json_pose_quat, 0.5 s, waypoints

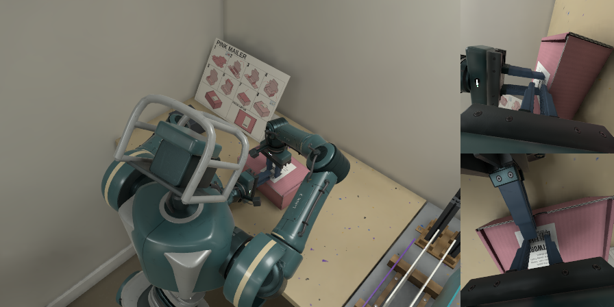R 491 26 87, 3 -1 -100, 22 98 0, 30. L 454 29 92, 97 -18 -16, -16 3 -99, 12. Base. Camera -306 -407 1089, 55 43 -71, 63 -78 1
{"right": {"position": [0.491, 0.026, 0.087], "rotation": [0.015, 0.109, 0.994, -0.002], "gripper": 0.030}, "left": {"position": [0.454, 0.029, 0.092], "rotation": [0.413, -0.487, 0.585, -0.500], "gripper": 0.012}, "base": [0.000, 0.000, 0.000]}

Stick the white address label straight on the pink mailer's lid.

{"right": {"position": [0.492, -0.016, 0.136], "rotation": [0.007, 0.104, 0.995, -0.003], "gripper": 0.060}, "left": {"position": [0.457, 0.064, 0.142], "rotation": [0.415, -0.489, 0.583, -0.499], "gripper": 0.040}}
